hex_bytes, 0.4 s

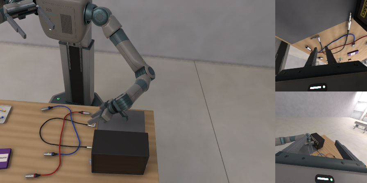R -363 624 942, 70 29 -65, -67 -4 -74, 128. L -116 1087 826, -63 76 11, -25 -7 -97, 34. Camera 1159, 9 71 70, 99 -13 0

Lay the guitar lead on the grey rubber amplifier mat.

8027F680480080080000080B80A8238247EF7C1BBF
